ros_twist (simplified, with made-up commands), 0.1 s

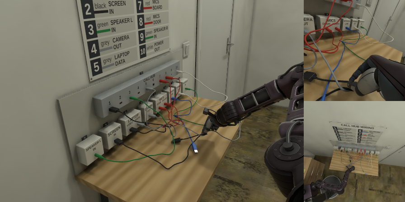R 146 -662 908, 45 -7 -89, -16 -99 0, 0, tips 14 33 103, 14 42 104, 5 38 53, -8 36 47, -18 35 43. Base. Camera 309 173 1422, 5 -92 -40, -100 -4 -5

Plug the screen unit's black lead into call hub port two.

twist: {linear: {x: 0.023, y: 0.004, z: 0.090}, angular: {x: 0.00, y: 0.01, z: 0.26}}
gripper: {position: 0.000}
thumb: {thumb_x: 0.000, thumb_y: 0.000, thumb_z: 0.000}
index: {index_x: 0.000, index_y: 0.000, index_z: 0.000}
middle: {middle_x: 0.000, middle_y: 0.000, middle_z: 0.000}
ring: {ring_x: 0.000, ring_y: 0.000, ring_z: 0.000}
little: {little_x: 0.000, little_y: 0.000, little_z: 0.000}
cmd_vel: {linear: {x: 0.000, y: 0.000}, angular: {z: 0.00}}
